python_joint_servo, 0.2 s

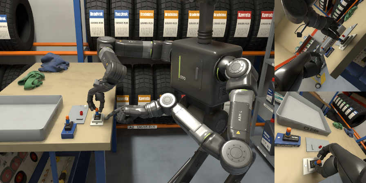R joints 98 34 -100 110 68 -111 139, 455 -192 69, 0 -1 -100, 42 -91 0, 25, tips 15 28 124, 24 69 126, 6 67 125, -10 41 62, -22 40 55. L joints 44 33 -65 130 1 -63 41, 440 1 61, 55 -17 -82, -62 58 -53, 0, tips 32 -78 95, 29 -110 122, 5 -40 64, -10 -38 59, -22 -37 55. Torso joints 286. Base. Camera 857 812 580, -49 -79 -37, -85 52 1
right.servo_j([1.703, 0.587, -1.740, 1.927, 1.183, -1.940, 2.419])
right.gripper.move(0.025)
right.move_thumb(0.015, 0.028, 0.124)
right.move_index(0.024, 0.069, 0.126)
right.move_middle(0.006, 0.067, 0.125)
right.move_ring(-0.010, 0.041, 0.062)
right.move_little(-0.022, 0.040, 0.055)
left.servo_j([0.768, 0.584, -1.126, 2.276, 0.010, -1.107, 0.723])
left.gripper.move(0.000)
left.move_thumb(0.032, -0.078, 0.095)
left.move_index(0.029, -0.110, 0.122)
left.move_middle(0.005, -0.040, 0.064)
left.move_ring(-0.010, -0.038, 0.059)
left.move_little(-0.022, -0.037, 0.055)
torso.move(0.286)
base.move(0.000, 0.000, 0.000)

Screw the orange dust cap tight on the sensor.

right.servo_j([1.763, 0.585, -1.776, 1.933, 1.224, -1.920, 2.424])
right.gripper.move(0.023)
right.move_thumb(0.015, 0.028, 0.125)
right.move_index(0.024, 0.067, 0.126)
right.move_middle(0.007, 0.066, 0.125)
right.move_ring(-0.010, 0.041, 0.064)
right.move_little(-0.022, 0.040, 0.057)
left.servo_j([0.769, 0.584, -1.126, 2.278, 0.011, -1.108, 0.723])
left.move_thumb(0.032, -0.078, 0.094)
left.move_ring(-0.010, -0.038, 0.058)
